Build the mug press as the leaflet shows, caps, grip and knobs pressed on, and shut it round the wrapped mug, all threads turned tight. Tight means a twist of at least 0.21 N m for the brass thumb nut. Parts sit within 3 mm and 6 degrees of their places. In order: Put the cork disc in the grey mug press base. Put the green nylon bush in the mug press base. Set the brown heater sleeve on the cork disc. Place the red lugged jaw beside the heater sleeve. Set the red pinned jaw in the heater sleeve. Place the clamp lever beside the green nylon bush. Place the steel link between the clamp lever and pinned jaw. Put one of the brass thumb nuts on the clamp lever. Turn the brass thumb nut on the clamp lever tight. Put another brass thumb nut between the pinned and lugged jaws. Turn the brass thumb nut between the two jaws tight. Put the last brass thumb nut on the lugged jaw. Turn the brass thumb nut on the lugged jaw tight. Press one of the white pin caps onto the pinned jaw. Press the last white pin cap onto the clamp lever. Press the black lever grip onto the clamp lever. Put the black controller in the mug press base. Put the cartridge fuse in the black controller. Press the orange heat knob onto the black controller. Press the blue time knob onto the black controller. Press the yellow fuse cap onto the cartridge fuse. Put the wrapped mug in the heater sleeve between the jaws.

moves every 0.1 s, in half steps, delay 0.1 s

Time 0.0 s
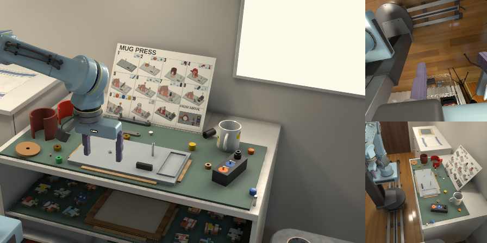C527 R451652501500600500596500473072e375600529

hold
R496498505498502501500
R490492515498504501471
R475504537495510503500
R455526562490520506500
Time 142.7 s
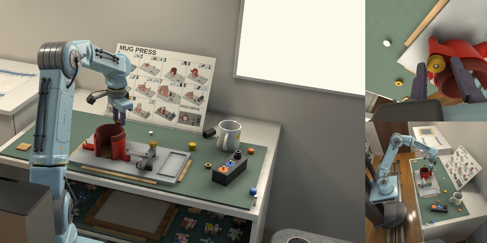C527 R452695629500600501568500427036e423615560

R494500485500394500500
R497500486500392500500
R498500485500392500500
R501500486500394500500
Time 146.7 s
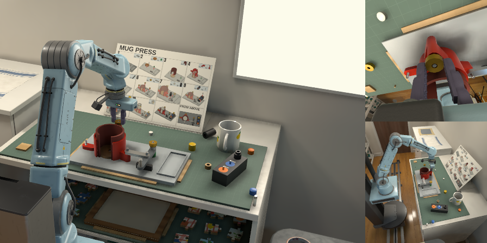C527 R452695627500600500589500454025e426613557

R509500508502586499500
R507500505500566500500
R506500503500538500500
hold
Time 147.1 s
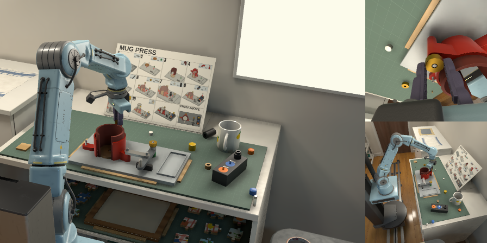C527 R453695629500600501547500412025e422615560

hold
R498500501500474500510
R494500501500446500500
R491500496500420500500
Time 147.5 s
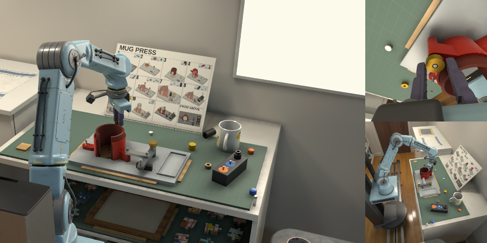C527 R452695629500600500562500422036e423615560

R490500490500400500500
R492500486500394500500
R494500485500392500500
R498500485500392500500
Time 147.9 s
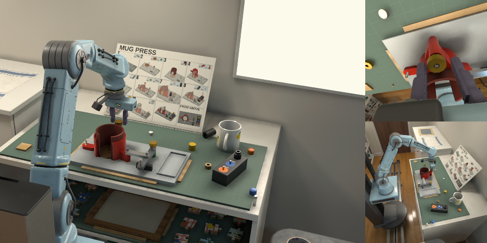C527 R451695627501600500597499478036e427613557

R503500485500396500500e516494484
R505500488500412500500
R505500493500434500500
R506500499500464500500
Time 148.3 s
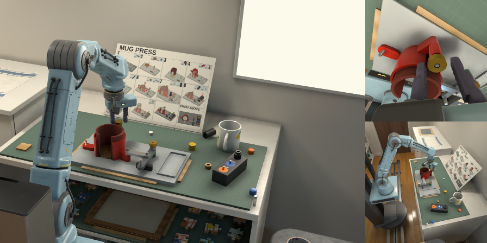C527 R451695624501600500586499551036e432611553

R504500503500492500487
R500500504500524500500
R498500505500552500500
R498500508500578500500
